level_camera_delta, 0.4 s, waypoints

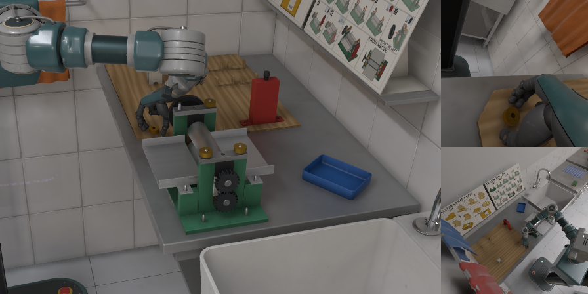R -142 866 1548, 0 100 -1, -91 0 41, 43, tips 15 16 124, 24 73 125, 7 74 125, -10 41 61, -22 40 55. Base. Camera 1739, 3 51 86, 100 -6 0

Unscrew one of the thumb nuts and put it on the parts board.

R503478500500500500481t501516498i499493499m499493499r500500501l500501501 B500500500
